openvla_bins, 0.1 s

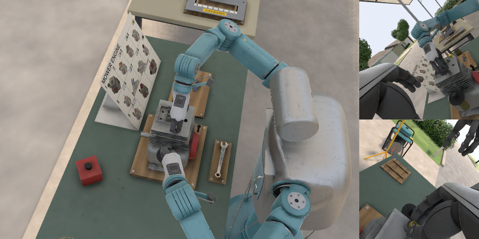R -5 22 1401, -9 58 81, -27 77 -58, 13, tips 15 33 125, 21 60 126, 4 62 126. L -29 151 1176, -16 27 95, 19 95 -24, 82, tips 15 2 125, 21 -96 126, 4 -96 125. Base. Camera 2169, 9 -58 -81

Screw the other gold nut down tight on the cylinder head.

128 128 129 133 102 92 35 128 128 128 128 128 128 128 128 128 128 128 128 128 128 128 219 128 128 128 128 128 128 128 128 128 128 128 128
